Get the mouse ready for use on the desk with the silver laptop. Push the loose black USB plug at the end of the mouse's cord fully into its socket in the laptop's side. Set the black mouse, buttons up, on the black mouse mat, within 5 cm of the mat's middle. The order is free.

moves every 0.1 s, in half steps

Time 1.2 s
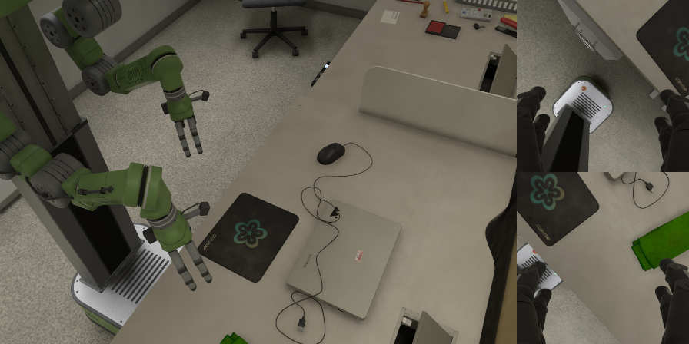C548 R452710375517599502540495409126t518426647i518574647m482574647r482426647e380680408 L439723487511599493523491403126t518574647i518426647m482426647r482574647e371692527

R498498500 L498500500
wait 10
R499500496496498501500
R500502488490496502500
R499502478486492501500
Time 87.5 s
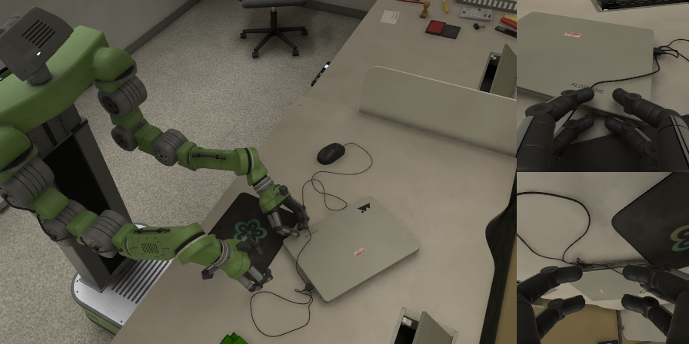C548 R491747387558579520467500594040t519472631i518528630m482528631r482472631e392730405 L516763425558558442429501430020t518518646i518482647m482482646r482510643e416746500

L494496450r500515505
L496498450r500517506
L498498449r500519506
L500498451r500520506
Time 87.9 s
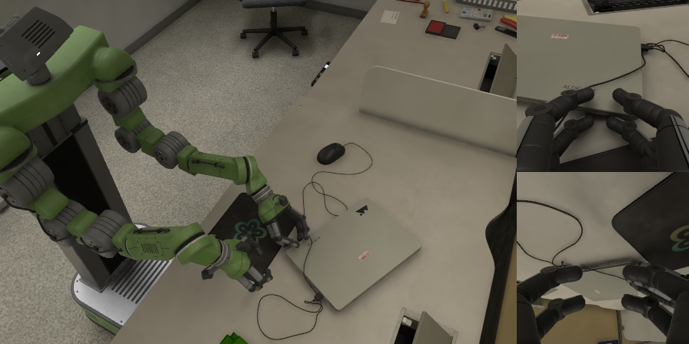C548 R491747387558579520467500594040t519472631i518528630m482528631r482472631e392730405 L516763416557558442429501430020t518518646i518482647m482482646r482513645e418745496

L498498453r500520506
L499498457r500518505
L500498461r500516504
L500496469r500513503
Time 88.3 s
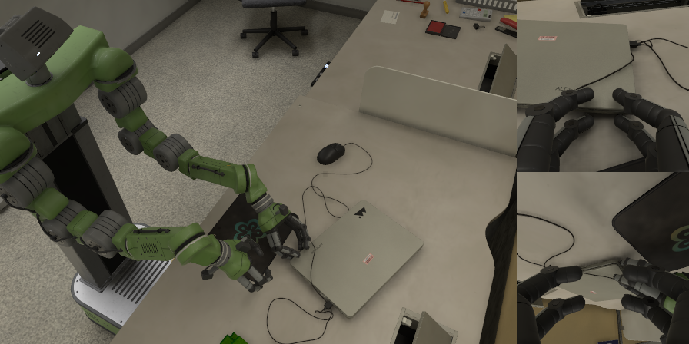C548 R491747387558579520467500594040t519472631i518528630m482528631r482472631e392730405 L516763409557558442429501430020t518518646i518482647m482482646r482523648e420744491

L491492488
L483486508r500507502
L486470523r500502500
L496450531r500490498
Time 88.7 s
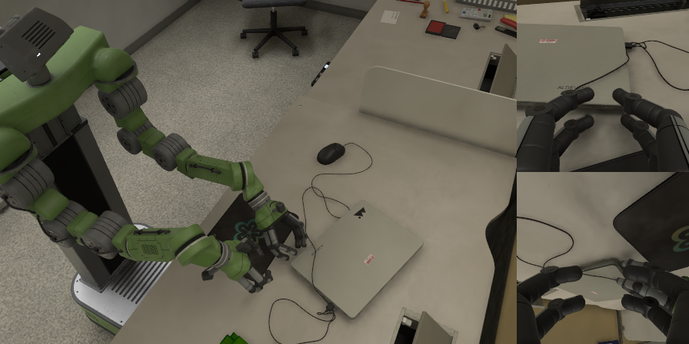C548 R491747386558579521467499594040t519472631i518528630m482528631r482472631e392730405 L514759410558557442429500430020t518518646i518482647m482482646r482530650e418743492

R496498501 L503436532r500488497
R498498500 L506438527r500490497
L504460518
hold
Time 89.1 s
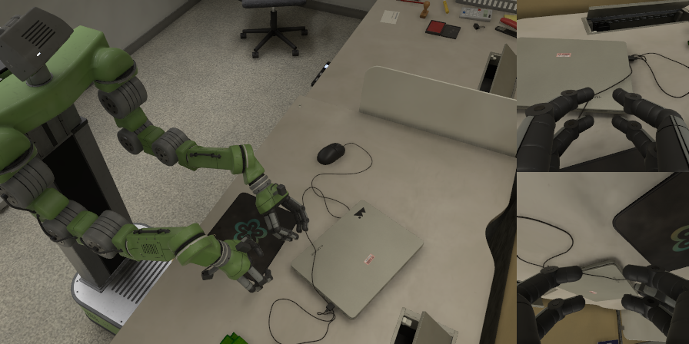C548 R491747387558579521467499594040t519472631i518528630m482528631r482472631e392730405 L515749415558557442429500430020t518518646i518482647m482482646r482519647e419739494

L498498502r500499500
L498498500r500499500
L499496506500496500500t500503500i500497500m500497500r500503500
L509494535500484502500t500504500i500496500m500496500r500504500
L522490565501470504500t500503500i500497500m500497500r500502500
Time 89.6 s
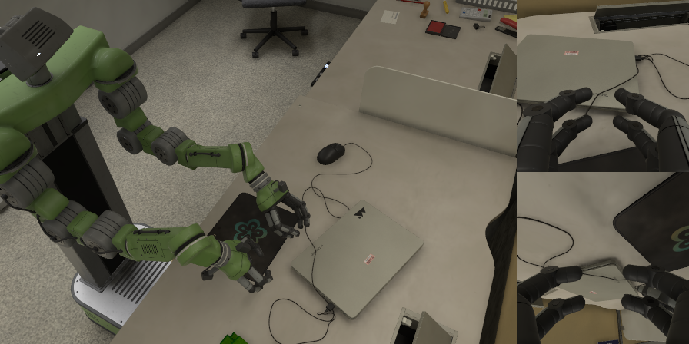C548 R491747386558579521467499594040t519472631i518528630m482528631r482472631e392730405 L517749420561558446434500425026t518521646i518479647m482479646r482521647e419739495

L530488584501462504500t500506500i500493500m500493500r500506500
L530488586501460504500t500503500i500497500m500497500r500503500
R498500502 L530488586499460506500t500507500i500493500m500493500r500508500
L530490586501460506500t500502500i500497500m500498500r500503500
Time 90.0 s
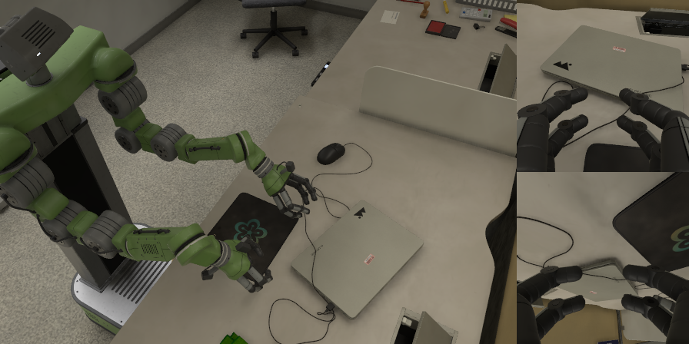C548 R491747387558579521467499594040t519472631i518528630m482528631r482472631e392730405 L524746438571561465458497409038t518527647i518474647m482473646r482527647e418738498

L530490584501460504500t500507500i500493500m500493500r500507500
L530492584501460504500t500502500i500497500m500497500r500502500
L530492584501460506500t500507500i500493500m500492500r500507500
L530494584501460506500t500502500i500497500m500497500r500503500
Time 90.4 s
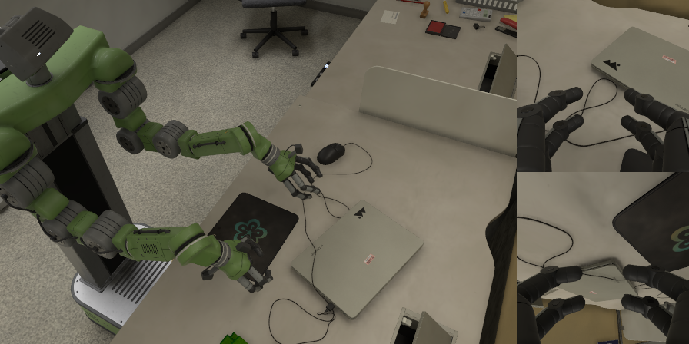C548 R491747387558579521467500594040t519472631i518528630m482528631r482472631e392730405 L530745456576564486485497401049t518533647i518468647m482467646r482532647e420736499

L530496584501460504500t500507500i500493500m500493500r500507500
L530500584501460504500t500502500i500497500m500498500r500503500
L530500584501460506500t500507500i500493500m500493500r500507500
L530500584501460506500t500502500i500497500m500497500r500503500
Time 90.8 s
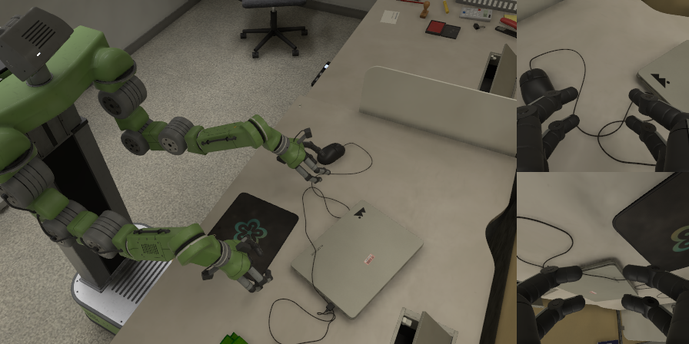C548 R491747387558579521467500594040t519472631i518528630m482528631r482472631e392730405 L537745474574567508514497401060t518538647i518462647m482462646r482538647e425733500

L532502583501460504500t500507500i500493500m500493500r500507500
L532502583501460504500t500502500i500497500m500497500r500503500
L530502584501460506500t500507500i500493500m500493500r500507500
L530502584501460506500t500502500i500497500m500497500r500503500
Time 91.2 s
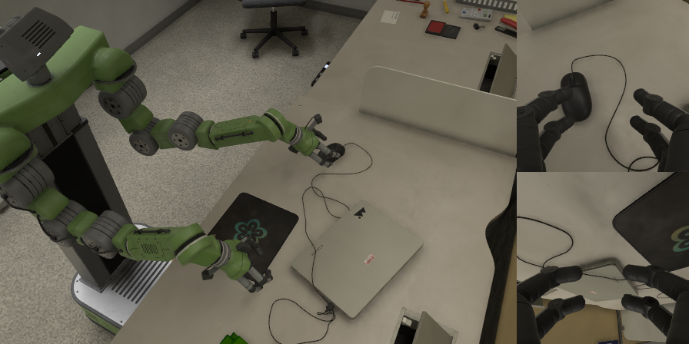C548 R491747387558579521467500594040t519472631i518528630m482528631r482472631e392730405 L544746492566569529542498409072t518544647i518456647m482456647r482544647e433728500

L532502583503460504500t500507500i500493500m500493500r500507500
L529502578501464504500t500507500i500492500m500492500r500508500
L517500550500478502500
L504498520
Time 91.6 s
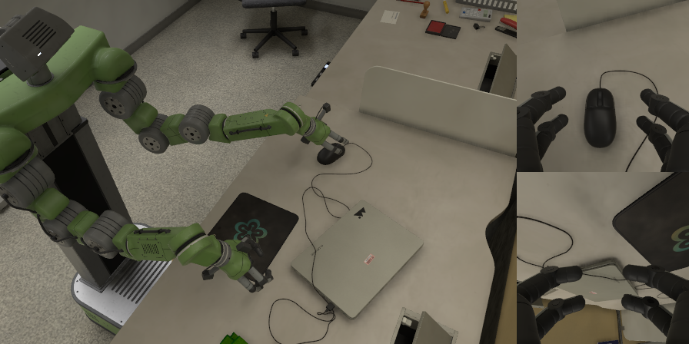C548 R491747387558579520467500594040t519472631i518528630m482528631r482472631e392730405 L549747506557571542559500420086t518551647i518449647m482449647r482551647e442723501

L496496503502498500500m500499500
L496496499
hold
hold
